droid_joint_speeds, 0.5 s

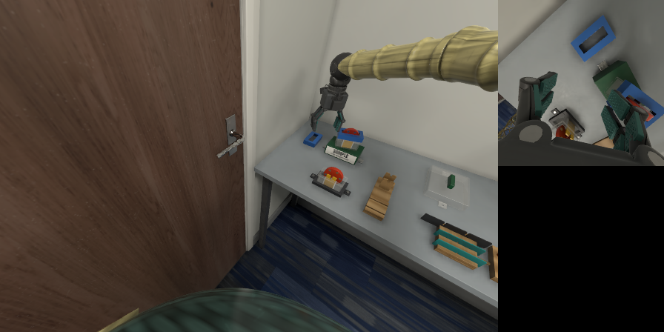R joints 119 5 45 65 -43 -72 17, 908 34 145, -1 0 -100, 39 -92 -1, 84. Torso joints 529. Camera 126 33 583, 67 30 -68, 41 -91 0

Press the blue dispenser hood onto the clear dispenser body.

[-0.30, -0.28, -0.08, -0.70, 0.12, -0.17, 0.45, 0.25, 0.002]
